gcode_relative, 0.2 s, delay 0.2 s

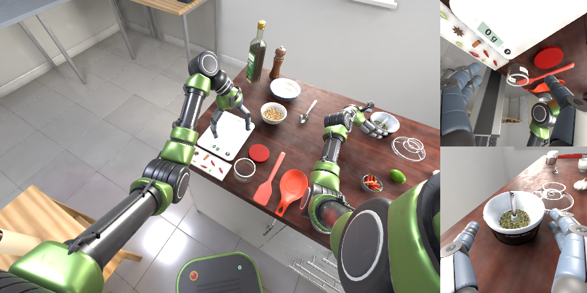R 560 -740 44, -16 -93 -34, -98 17 0, 117, tips 0 -68 146, 12 66 147, -12 66 147. L 545 -120 128, -42 -3 -91, 8 -100 0, 104, tips 0 61 145, 12 -60 147, -12 -60 147. Base. Head -9 56. Camera 105 -14 696, 55 -8 -83, -15 -99 0

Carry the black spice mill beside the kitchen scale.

T1 G91 G1 X-0.9 Y-4.8 Z-2.9 A0.0 B0.0 C0.0 S104.9
T1 M100 (thumb) 0.0 2.4 0.0
T1 M100 (index) 0.0 -2.4 0.0
T1 M100 (middle) 0.0 -2.4 0.0
